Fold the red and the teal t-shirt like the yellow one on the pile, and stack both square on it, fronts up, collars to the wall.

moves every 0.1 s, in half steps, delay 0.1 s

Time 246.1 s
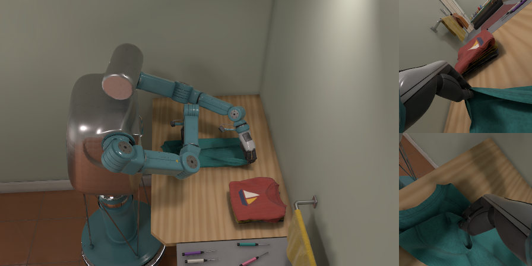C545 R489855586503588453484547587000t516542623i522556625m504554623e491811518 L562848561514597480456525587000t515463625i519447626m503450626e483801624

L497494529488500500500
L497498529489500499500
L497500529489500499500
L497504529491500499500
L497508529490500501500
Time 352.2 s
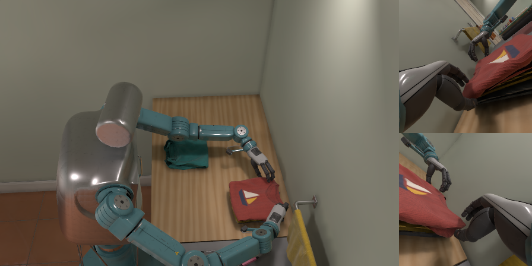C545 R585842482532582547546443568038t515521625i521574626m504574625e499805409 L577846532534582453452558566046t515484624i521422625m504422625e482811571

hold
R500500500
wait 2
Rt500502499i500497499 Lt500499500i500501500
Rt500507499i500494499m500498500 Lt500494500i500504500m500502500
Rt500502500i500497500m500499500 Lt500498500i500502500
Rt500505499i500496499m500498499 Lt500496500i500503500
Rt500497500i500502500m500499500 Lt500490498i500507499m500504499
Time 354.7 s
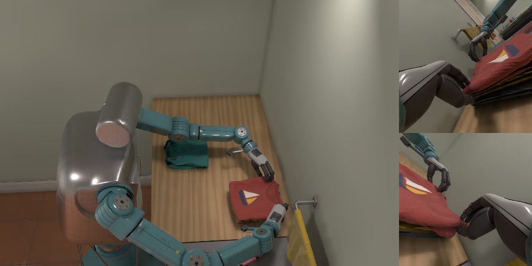C545 R585843483532582547546443568012t516536622i521560624m504565624e499805409 L577846532534582453452558566016t516466623i521436624m504433624e482811570

Rm500496499 Lm500504499
Ri500496499 L503500499i499505499m500503500
Rt500506498i500495499m500498500 Lt501494498i499506498m500504499
R502500501m500498500 Lt501493498i499507498
Rt500507498i500494498 Lm501504500
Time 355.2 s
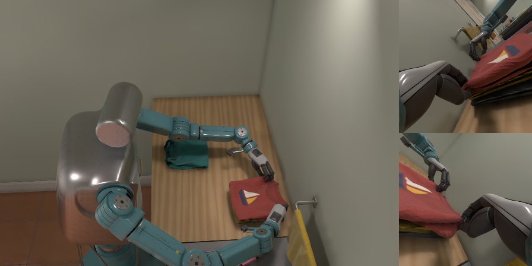C545 R585843483532582547546443568002t516542621i521557623m504561623e499805410 L577846531534582453452558566005t516459621i521440624m504438623e482810570

R501500503t501508498i500494498m500497500 Lt501492498i500507498
Ri500493498 L500500500t501492497i500508498
Ri499493498 Lt501491497m500504499
Rt500509497i499492497m500497499 Li500509498
Ri499491497
Lt501490497i500509497m500504499
Rt501510496m500497499 Li499509497
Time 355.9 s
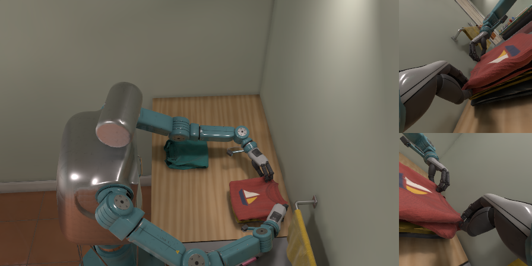C545 R586843483532582547546443568000t516542622i521557624m504558623e499805410 L577846532534582453452558566003t516459623i521440625m504440625e482810570

Lt501489496
Lt501488496i499510497m500505498
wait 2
Li500511496m500505498
Lt501488495
hold
Li499511496
R500498500
R496492500499500497500 L498494499501500498500
R494486499500500496500 L494486499
R489482499501498494500 L491482499500500496500
R489480499501498494500 L489480499501500494500
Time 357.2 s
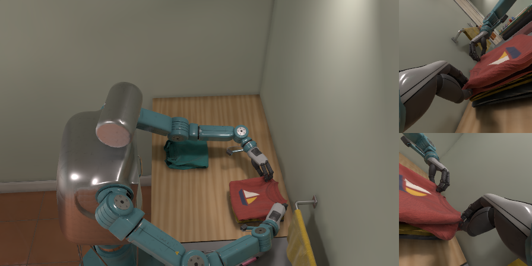C545 R584840483534581548544441568000t516543622i521557624m504558623e498805407 L576844531535581454453558567003t517459623i521441625m504441625e480813572

R488478498501500494500 L488476500501500494500
R485476498501500494500 L487474499500500496500
R483476497501498494500e494486474 L487474499501500494500
R483478497500496493500 L485474498500500493500
R483476497500492493500 L483474497500500493500
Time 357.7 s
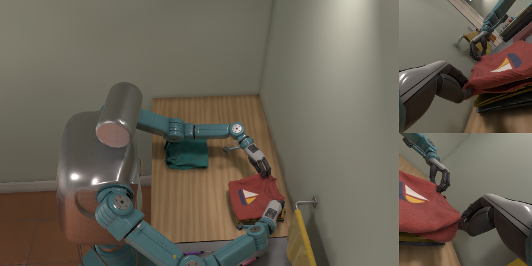C545 R581834482538579548540438568000t516543622i521557624m504558623e496802401 L573837531540580455456560567003t517459623i521441625m504441625e476817576

R483476497500492493500 L483474497501500491500
R481478496502492492500 L481474496501500491500
R481478496501492491500 L481476496500500493500
R480480498500492493500 L482478499501500494500
R482480499500492493500 L482478499502502492500
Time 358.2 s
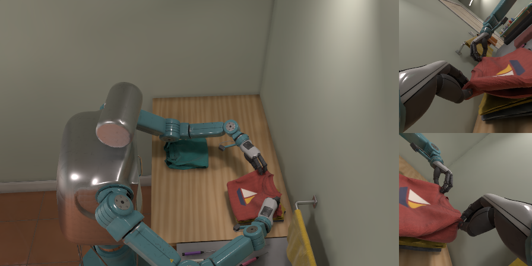C545 R576828482540576551530436571000t516543622i521557624m504558623e494802397 L569831530545577455460562567003t517459623i521441625m504441625e471821579

R483484497501494494500 L481480496501502494500
R483486497500494496500 L483482497500500493500
R485488498500494496500 L485484498500500493500
R488490498500496496500 L487486499500500496500e489502515
R492494498 L491492499
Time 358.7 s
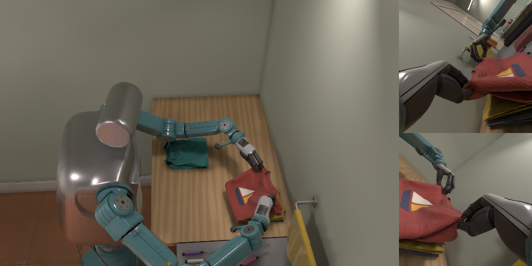C545 R572825481541574554524435572000t516543622i521557624m504558623e492802394 L565826530550575456464564568003t517459622i521440625m504441625e467823582

hold
R500500500500498500500
hold
hold
hold
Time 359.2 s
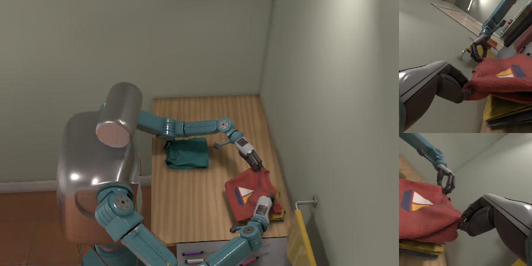C545 R572824481541573554523434572000t516543622i521557624m504558623e492802394 L564826530550575456464564568003t517459622i521440625m504441625e467823583

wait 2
R506502501499502502500 L506504501
R511506501500504504500 L513508501501500503500
R514510503500506504500 L518512501499500506500
R515512502500506504500 L518516501499500506500
R517514503500508507500 L519518504499500506500
R518516501500508507500 L521518503500500507500
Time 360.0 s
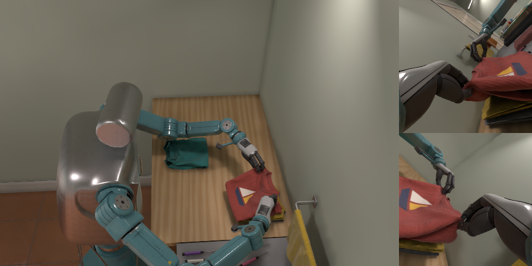C545 R575826481541575552528435571000t516543622i521557624m504558623e494802396 L568829530547576455462563568003t517459622i521440625m504441625e470821580

R520516502500508507500 L521520503499500509500
R520518502499508506500 L521520503499500509500
R520520505500508507500 L521522503498500508500
R520520505500508507500 L520524502499500506500
R520520502499508509500 L518526501500500507500
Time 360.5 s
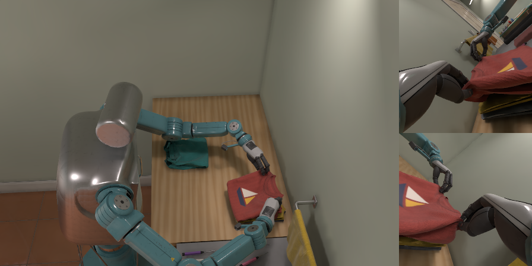C545 R580831482539578550537437568000t516543622i521557624m504558623e496802401 L573834531541579454458561567003t517459623i521441625m504441625e476817576

R518520501498506508500 L517524503500500507500
R518522501499504506500 L517524503500498507500
R518524501499502506500 L515524502499498506500
R517524503499500506500 L515522502500500504500
R515520502499500506500 L511522501500500504500
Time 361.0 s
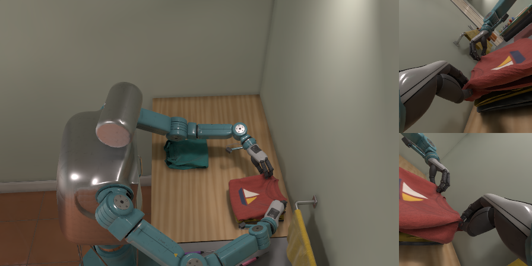C545 R584837483536581547544441567000t516543622i521557624m504558623e499804407 L577841531536581454454559567003t517459623i521441625m504441625e481812572

R512520502e509500521 L509518501500500504500
R510516503500500504500 L507516500500500504500
R506510501m501497499 L505508499
L502506501
hold
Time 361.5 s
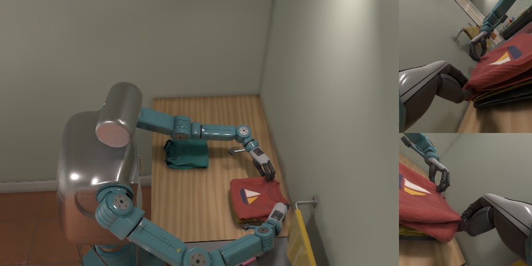C545 R587841483533582547546443568000t516542622i521557624m504557623e500804410 L579845531534582453452557567003t517459623i521441625m504441625e484808569

hold
hold
hold
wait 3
L501500503t500493497i499508497m500503499
L500500504t499506500i499498499m500496500
